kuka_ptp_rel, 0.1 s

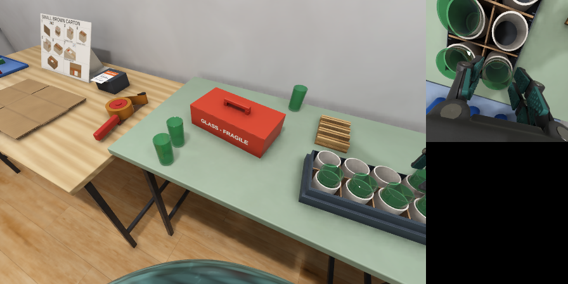R joints 137 77 58 127 -74 -96 -35, 533 -398 109, 0 0 -100, 99 -13 0, 56. Torso joints 465. Base. Camera 129 20 496, 69 19 -70, 26 -96 0

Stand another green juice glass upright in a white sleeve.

PTP_REL {A1 -0.50, A2 -1.37, A3 1.84, A4 -1.33, A5 1.29, A6 -0.80, A7 0.19}
